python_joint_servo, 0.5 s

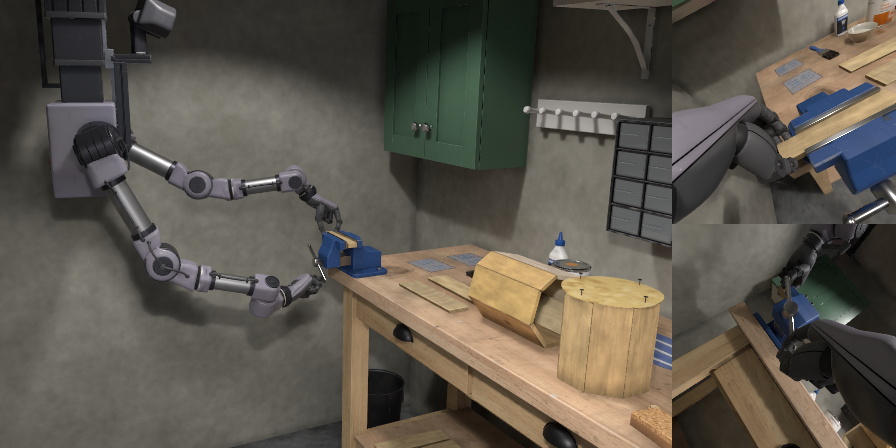R joints 20 2 57 124 -29 -146, 667 -122 842, 84 13 -52, 40 50 77, 0, tips 33 78 94, 26 102 124, 5 41 64, -11 38 59, -27 36 54. L joints 55 -16 42 -11 -59 25, 753 72 999, 3 -23 -97, -99 -14 0, 24, tips 15 -27 124, 22 -66 125, 5 -66 125, -12 -43 56, -28 -40 51. Torso joints 593. Base. Camera 119 -2039 1531, 29 93 -22, 96 -30 1
right.servo_j([0.347, 0.041, 0.990, 2.160, -0.514, -2.540])
right.gripper.move(0.000)
right.move_thumb(0.033, 0.078, 0.094)
right.move_index(0.026, 0.102, 0.124)
right.move_middle(0.005, 0.041, 0.064)
right.move_ring(-0.011, 0.038, 0.059)
right.move_little(-0.027, 0.036, 0.054)
left.servo_j([0.959, -0.286, 0.732, -0.198, -1.028, 0.436])
left.gripper.move(0.024)
left.move_thumb(0.015, -0.027, 0.124)
left.move_index(0.022, -0.066, 0.125)
left.move_middle(0.005, -0.066, 0.125)
left.move_ring(-0.012, -0.043, 0.056)
left.move_little(-0.028, -0.040, 0.051)
torso.move(0.593)
base.move(0.000, 0.000, 0.000)

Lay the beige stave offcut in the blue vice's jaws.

right.servo_j([0.358, 0.047, 0.978, 2.195, -0.516, -2.557])
right.move_thumb(0.033, 0.078, 0.095)
right.move_index(0.026, 0.109, 0.121)
left.servo_j([0.965, -0.286, 0.720, -0.197, -1.023, 0.440])
left.gripper.move(0.009)
left.move_thumb(0.019, -0.058, 0.112)
left.move_index(0.021, -0.052, 0.120)
left.move_middle(0.005, -0.050, 0.118)
left.move_ring(-0.012, -0.042, 0.056)
